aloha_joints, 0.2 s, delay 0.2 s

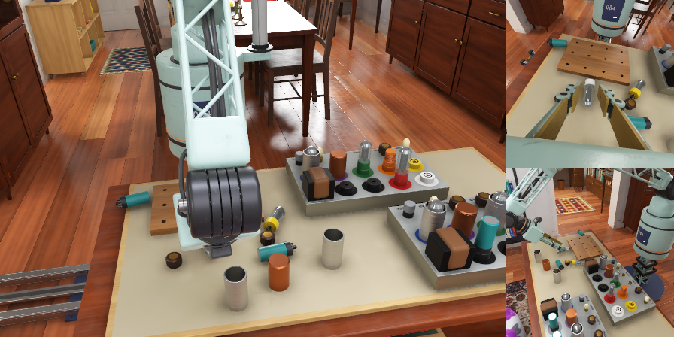R joints 1 66 67 -4 91 -4, 774 -38 69, -71 -6 -70, -9 100 0, 44. Torso joints 154. Base. Camera 1453 -40 617, -85 12 -52, 16 99 -3
[0.018, 1.159, 1.177, -0.074, 1.593, -0.073, 0.25, 0.154, 0.000, 0.000, 0.000]

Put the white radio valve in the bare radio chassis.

[0.020, 1.180, 1.176, -0.073, 1.565, -0.075, 0.25, 0.154, 0.000, 0.000, 0.000]
